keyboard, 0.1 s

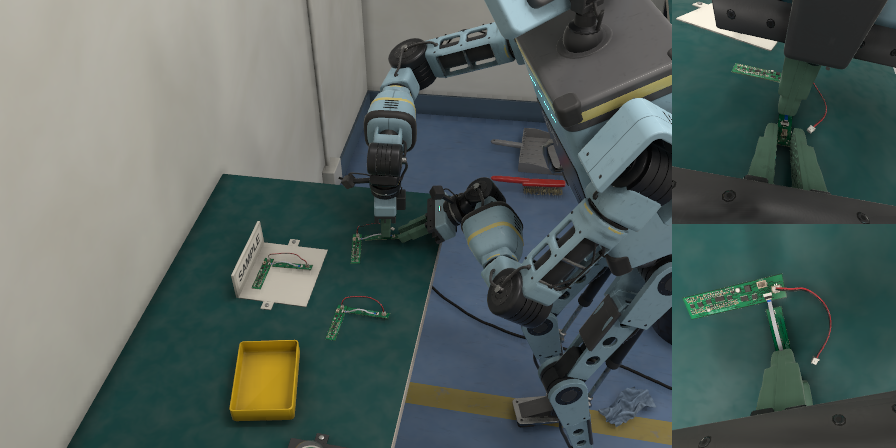R 9 1264 1408, -3 100 1, 6 -1 100, 0. L 52 1273 1405, -87 49 7, 9 1 100, 15. Base. Camera 1289, -6 66 75, 100 8 0

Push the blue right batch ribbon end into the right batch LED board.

R> d1 f1 w1 L> x15
